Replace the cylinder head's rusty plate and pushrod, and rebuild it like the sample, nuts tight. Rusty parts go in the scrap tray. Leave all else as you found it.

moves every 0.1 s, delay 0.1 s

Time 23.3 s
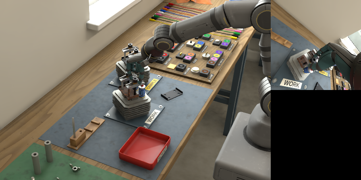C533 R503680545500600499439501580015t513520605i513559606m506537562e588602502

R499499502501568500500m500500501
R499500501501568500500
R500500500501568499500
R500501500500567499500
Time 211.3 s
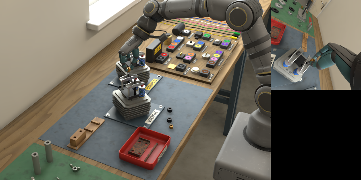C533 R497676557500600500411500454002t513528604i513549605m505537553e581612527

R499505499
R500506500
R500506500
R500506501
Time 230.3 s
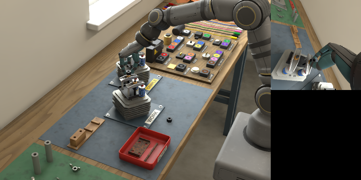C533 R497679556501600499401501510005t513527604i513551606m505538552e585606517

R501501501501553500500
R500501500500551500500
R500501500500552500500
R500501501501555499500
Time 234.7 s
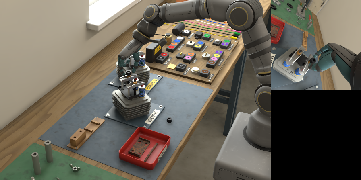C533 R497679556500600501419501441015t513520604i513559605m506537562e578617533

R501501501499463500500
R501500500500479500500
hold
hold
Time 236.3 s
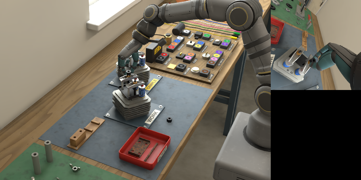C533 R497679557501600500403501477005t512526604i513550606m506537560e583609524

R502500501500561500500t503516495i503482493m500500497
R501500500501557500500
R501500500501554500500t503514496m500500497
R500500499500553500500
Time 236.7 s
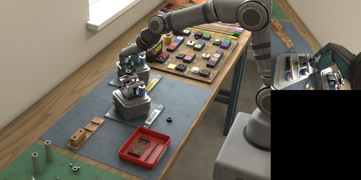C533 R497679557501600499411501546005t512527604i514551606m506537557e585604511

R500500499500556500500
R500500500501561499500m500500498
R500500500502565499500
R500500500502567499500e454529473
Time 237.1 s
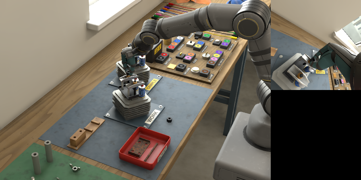C533 R497679557500600498462502592005t513526604i514551606m506537555e576607501

R500499500502568499500t503515495m500501498
R499499499501567499500
R499500499501558499500
R499500499500546499500
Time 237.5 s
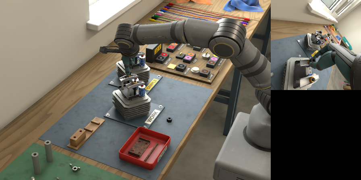C533 R497679557499600500539501592006t512526604i514550606m506538553e560620498

R499500499500528499500
R499500499
R499500499500504499500
hold
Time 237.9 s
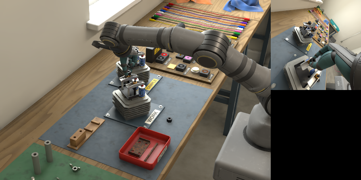C533 R497679557499600500561500580006t512526604i514550606m506538553e555627501

hold
R499500499500494499500t503513496i502486495
R499500499500487499500t501505499i500495499
R499499500500470499500t500499500i500501500
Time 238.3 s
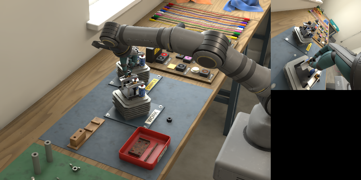C533 R497679557500600500557500582006t513526604i513551606m506538553e555626500

R499499500500454500500i500501500
R500500500500442500500t500498500i501501500
R501500499500438500500t500498500i500502500
R501500500500438500500t500495500i500505499m500500501
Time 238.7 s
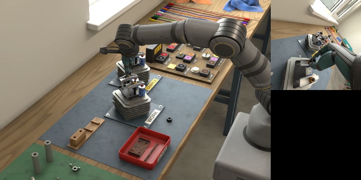C533 R497679557500600500499500600010t513523605i513554606m506538553e568613497

R500500500500439500500t500493500i500507499m500499504
R500500500500441500500t500496500i499506499m500498506
R500500500499443500500t500500499i499502500m500499506
R500499501499446500500t500502500m500500505
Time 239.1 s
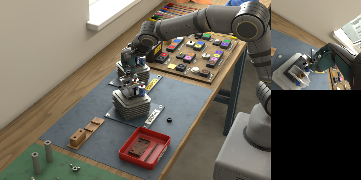C533 R497680556501600500433501575017t513519604i513560605m506536558e581605504

R500499503500448501500
R499499502500447501500i500499500
R499499502499444501500m499500501
R499499501498440501500
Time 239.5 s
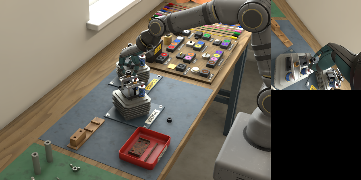C533 R497679556502600501402501520015t513520605i513559606m506537561e585605515

R498499501498438501500m500500501
R498499501498438501500m500500501
R499499501498438501500
R500500501498441500500
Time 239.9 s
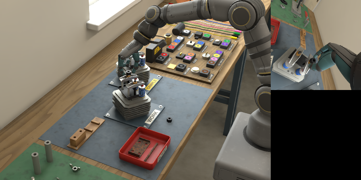C533 R497679556500600501414501449015t513520605i513559606m505537562e580613530

R501500501499450500500
R501501501500463500500
R501500500500479500500
hold
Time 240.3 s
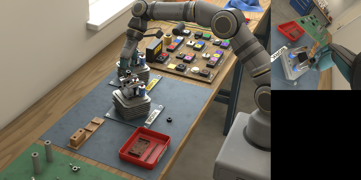C533 R497679557500600500450500413015t513520605i513559606m505537562e572625537

hold
hold
R500500501500495500500t500502500i500497500
R500500501500490500500t500505500i500494500
R500500500500492500500t500505500i500494500
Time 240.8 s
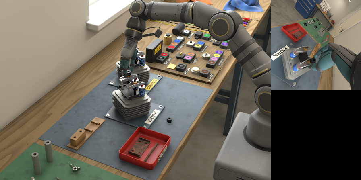C533 R497679557500600500454500411013t513521605i513558606m505537562e571627538

R500500500500499500500t500505500i501494500
R500499500500511500500t500505500i501493500
R500499500500522500500t500505500i500497500
R500499500500538500500t500503499i500495498
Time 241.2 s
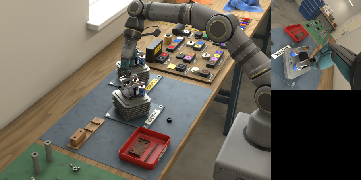C533 R497679557500600500453500412006t513526605i513552606m505537562e572625537

R500500500500550500500t501509497i501489496m500500498
R501500500500558500500t502516494i503484494m500500497
R501500501500561500500t503517494i503484494
R501499501500562500500t503518494i503484494m500500497
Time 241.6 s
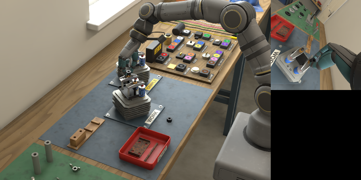C533 R497679557500600500412501453005t512527604i514551606m505537560e582611527

R501499500500561500500t503517494m500500497
R501499500500558500500i502483493
R501500500501554500500m500500497
R500500500501552500500t504515495
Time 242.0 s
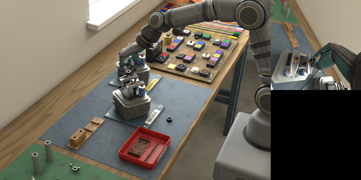C533 R497679557501600499403501524004t511528604i514552606m505537557e586605514

R500500500501551500500
R500499500501552500500m500500498
R500499500501555500500
R499499500501559499500
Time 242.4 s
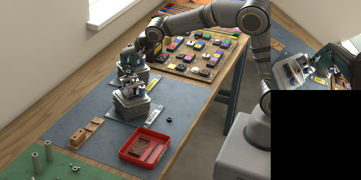C533 R497679557500600499435501576004t513528604i513552606m505537555e580605504

R499499500501562499500m500501498
R499499500502562499500
R500499500502562499500
R500499500501559499500
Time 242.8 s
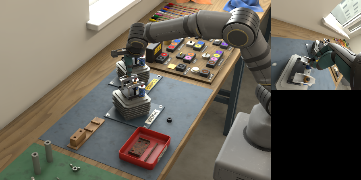C533 R497679557499600499502501600005t513527604i513551605m505538553e566614498

R499499500500551499500
R499500500500539499500
R500499500500523499500
hold
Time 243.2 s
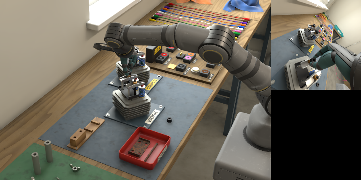C533 R497679557499600500556501583005t512527604i513551605m505538553e555626501

hold
R500499500500500499500
hold
hold
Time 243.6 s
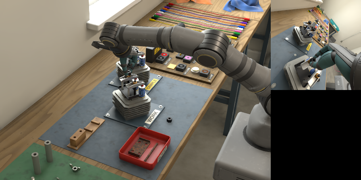C533 R497679557500600500560500580005t512527604i513551605m505538553e555627501

R500499500500495500500t503511497i502489497
R500499500500488500500t500503499i500497499
R500499501500471500500t500499500i500501500
R500499501500455500500t500498500i500501500
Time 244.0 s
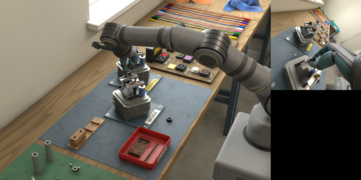C533 R497679557500600500554500584006t513526604i513552606m505538553e557623500

R500499501500443500500t500498500i500501500
R501500500500439500500t500498500i500502500
R500500500500438500500t500495500i500505500m500500502
R500500500500438500500t499495500i500506499m500497504
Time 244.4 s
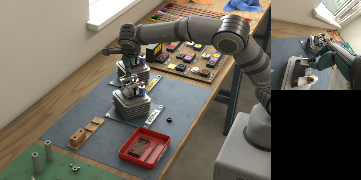C533 R497679557501600500490500600010t513523605i513555606m505538553e572610499

R500500500500440501500t500497500i500504500m500500504
R500500500499443501500i500501500m500500505
R500499501499446501500t500501500m500500505
R500498502500448500500m500500505
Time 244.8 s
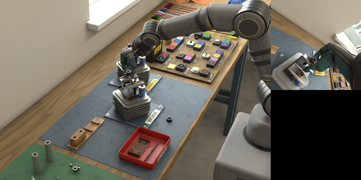C533 R497680556501600500427501569016t513520605i513559606m505537558e583604507

R500499502500448501500m500499503
R499498502499444501500m500500502
R499499501498441501500
R498498501498438501500
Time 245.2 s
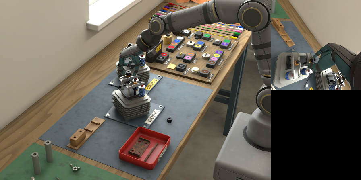C533 R497680556501600501401501511014t513520605i513559606m505536562e585606519

R498499501498437501500
R499499501498437501500
R500500502499441500500
R501500501499450500500
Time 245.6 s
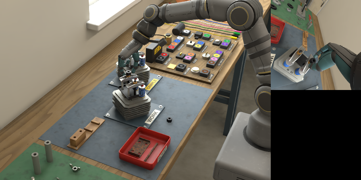C533 R497679556500600501420500440014t513520605i513559606m505536562e578617534

R501500501499463500500
R501500500499479500500
hold
hold
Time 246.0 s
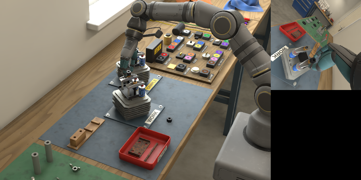C533 R497679557500600500451500413014t513520605i513559606m505536562e572626538

R500500500
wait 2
R500499500500499500500t500502500i500498500
R500499500500498500500t500505500i500494500
R500499500500500500500t500505500
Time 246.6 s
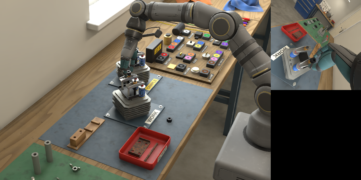C533 R497679557500600500452500412013t513521605i513558606m505536562e572626538

R500500500500503500500t500505500i500494500
R500500500500512500500t500505500i500494500
R500500500500523500500t500505500i500498500
R500499500500540500500t501505498i501493498e524464479
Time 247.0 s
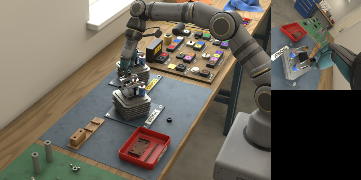C533 R497679557500600500446500416006t513526605i513552606m505536562e574623537

R500500500500555500500t501512496i502488495m500500498
R500500500500564500500t503517494i503483493m500500497
R501500501500567500500i503485494
R501499501500565500500t503518494i502485494m500500497
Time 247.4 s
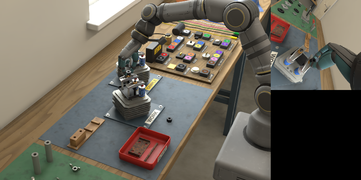C533 R497680556500600500406500465005t512526604i513550605m505537560e583609525

R501500500501561500500i502484494m500500497
R501500500501557500500t503516494
R500500500500554500500
R500500500500552500500t503515495m500500497
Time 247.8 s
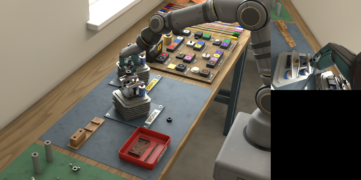C533 R497680557501600500407501537004t512528604i513552606m505537557e585604511

R500500500500554500500
R500499500501558499500
R500499501502563499500m500500498
R499499501502566499500
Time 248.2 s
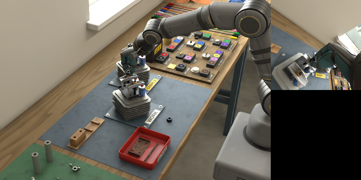C533 R497680557500600498449502586004t512528604i513552606m506537555e577607501

R500499501502568499500
R499499500501569499500m500501499
R500499500501561499500
R500500500501549499500
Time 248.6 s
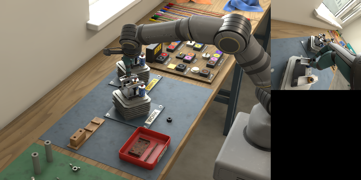C533 R497679557499600499528501596005t512527604i513551605m506537553e560620498

R500500500500531499500
R500500500500516499500
hold
hold
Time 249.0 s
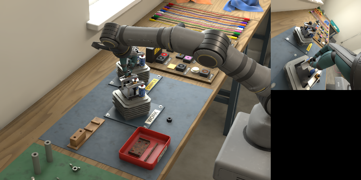C533 R497680557500600500560500580005t512527604i513551605m506538553e554627501

hold
R500499500500495500500t503511497i502489497
R500499500500487500500t500503499i500497499
R500499500500471500500t500499500i500501500
